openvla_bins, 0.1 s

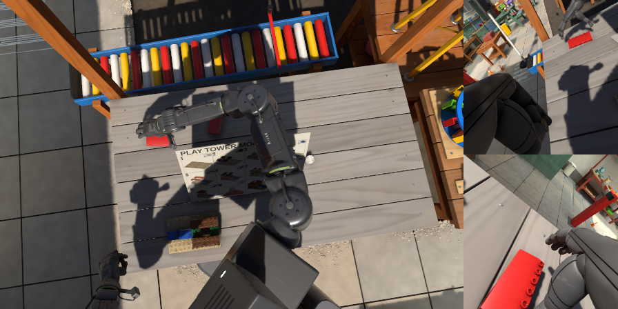R -287 -69 1151, -1 17 99, -100 -2 -1, 81, tips 13 -21 97, 18 100 98, 3 101 99, -10 101 95, -23 97 79. L -342 328 970, 13 3 99, 43 90 -8, 0, tips 18 -37 68, 15 -39 104, 5 -37 62, -9 -34 55, -19 -32 50. Base. Camera 1933, 1 -17 -98

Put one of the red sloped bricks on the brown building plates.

128 129 134 128 128 128 255 128 128 128 128 128 128 128 128 128 128 128 128 128 128 128 128 128 128 128 128 128 0 128 128 128 128 128 128 128 128 128 128 128 128 128 128 128 128 128 128
